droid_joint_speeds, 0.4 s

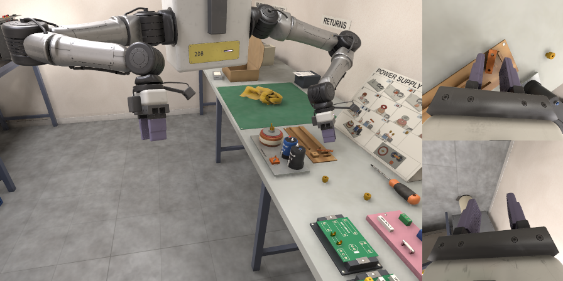R joints 94 68 -97 124 -113 78 -43, 485 -329 1110, 40 -8 -91, 90 24 37, 46. L joints 50 70 -85 126 -150 64 112, 419 334 914, 47 6 -88, 59 -76 26, 28. Torso joints 502. Base. Camera 1048 -411 1429, -79 33 -52, 38 92 0

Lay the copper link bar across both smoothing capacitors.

[0.00, 0.00, 0.00, 0.00, 0.00, 0.00, 0.00, 0.51, -0.06, -0.10, 0.00, -0.18, -0.06, -0.08, 0.01, 0.70, 0.000, 0.000, 0.000, 0.000]
